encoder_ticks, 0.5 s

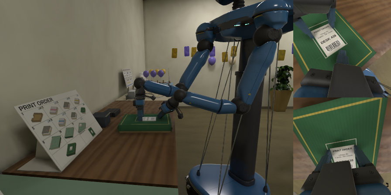R joints -2 29 79 0 -109 28, 601 -198 64, 0 0 -100, -44 -90 0, 74. L joints -30 10 97 30 -71 -42, 490 -142 69, 24 -68 -69, -94 -33 -1, 0. Torso joints 604. Base. Camera 934 773 395, -36 -91 -19, -93 37 -4
2026,2381,2952,2047,812,2370,74,1706,2159,3152,2387,1241,1575,0,604,0,0,2048

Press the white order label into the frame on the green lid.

2028,2380,2940,2050,825,2368,81,1705,2162,3135,2382,1241,1575,0,603,0,0,2048
